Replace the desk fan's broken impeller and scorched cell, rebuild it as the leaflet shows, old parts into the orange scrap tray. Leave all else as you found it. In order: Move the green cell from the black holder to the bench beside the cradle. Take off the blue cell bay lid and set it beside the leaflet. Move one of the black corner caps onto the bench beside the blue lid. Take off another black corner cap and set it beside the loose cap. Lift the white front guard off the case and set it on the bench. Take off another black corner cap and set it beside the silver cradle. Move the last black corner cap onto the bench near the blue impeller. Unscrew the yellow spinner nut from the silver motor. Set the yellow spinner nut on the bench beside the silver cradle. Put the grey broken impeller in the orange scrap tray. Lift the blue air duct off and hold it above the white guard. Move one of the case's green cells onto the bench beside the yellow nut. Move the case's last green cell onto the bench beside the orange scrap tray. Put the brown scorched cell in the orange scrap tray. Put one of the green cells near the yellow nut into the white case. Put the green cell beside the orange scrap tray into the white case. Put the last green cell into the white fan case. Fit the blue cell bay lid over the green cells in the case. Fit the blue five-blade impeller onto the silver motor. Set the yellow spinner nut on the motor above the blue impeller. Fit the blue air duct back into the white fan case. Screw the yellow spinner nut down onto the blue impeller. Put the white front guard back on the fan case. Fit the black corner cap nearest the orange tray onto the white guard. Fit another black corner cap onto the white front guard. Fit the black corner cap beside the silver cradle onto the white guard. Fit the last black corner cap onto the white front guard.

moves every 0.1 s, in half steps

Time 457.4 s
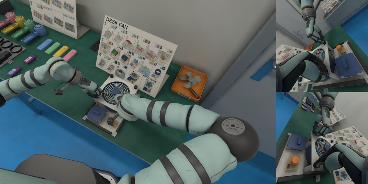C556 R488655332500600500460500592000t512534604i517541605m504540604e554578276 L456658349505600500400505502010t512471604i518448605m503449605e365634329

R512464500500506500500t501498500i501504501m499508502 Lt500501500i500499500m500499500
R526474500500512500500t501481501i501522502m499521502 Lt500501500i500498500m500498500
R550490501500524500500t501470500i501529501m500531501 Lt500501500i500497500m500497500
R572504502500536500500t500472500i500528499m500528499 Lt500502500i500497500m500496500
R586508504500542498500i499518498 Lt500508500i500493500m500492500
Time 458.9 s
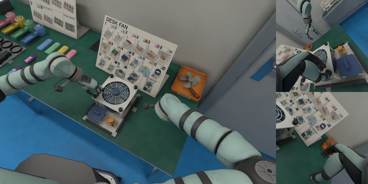C556 R538656335500600500538500592060t512503605i518576605m503576605e561577255 L457653349500600500400500502015t512473605i518446605m504446605e366629331

Lt500495500i500506500m500505500
Lt500494500i500506500m500505500
Lt500494500i500506500m500505500
Lt500495500i500506500m500505500
Lm500505500
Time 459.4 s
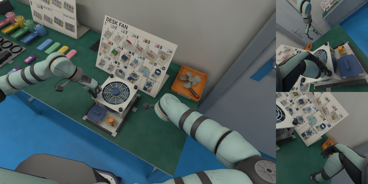C556 R538655335500600500538500593060t512503605i518576605m503576605e561577255 L457654349500600500400500502000t513465605i518455606m504454606e366629331

R498496498 Lt501494498i499504498m500502499
Lt501492497i499506498m500502499
L498506498t501493498
L498514498t501495499i500505499
L498514500t501496499
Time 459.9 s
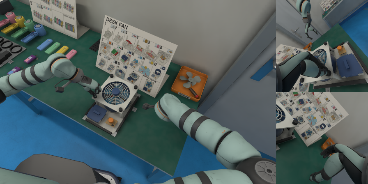C556 R538655335500600500538500593060t512503605i518576605m503576605e561577255 L457655349500600500400500502000t512464605i518457606m504457605e366630331

L498514500
L498514500t501494498m500501500
Lt501493497i499505498
hold
L498514500t501494498
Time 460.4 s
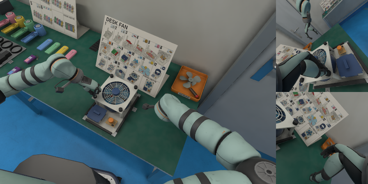C556 R538655335500600500538500593060t512503605i518576605m503576605e561577255 L457655349500600500400500502000t512463604i518458605m504457605e367630331

Lt502491497i499505498m500502499
Li499506498
Lt502491497i499505498
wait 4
R499498504
hold
R500498502
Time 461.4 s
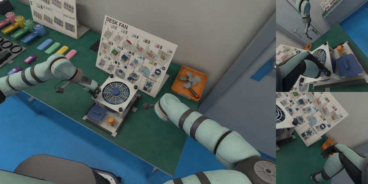C556 R538655335500600500538500593060t512503605i518576605m503576605e561577256 L457655349500600500400500502000t511463604i517459605m503458605e367630331

hold
hold
L498492502
L496472501t502492497i500504498
L485466506t502501500i501495501m500493501
L470476510t502519501i501476503m500481502
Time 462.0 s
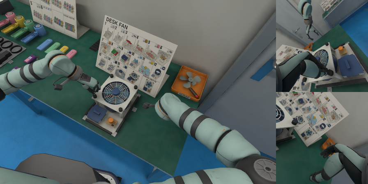C556 R538656336500600500538500593060t512503605i518576605m503576605e561577255 L456652350500600500400500501000t511464605i518459605m503458605e366628332

L446492523t502531500i501469501m500472501
L424504534t501530499i500471499m500478500
L415512542t500519499i499481497m500483499
L411514546i499491498
L411512546
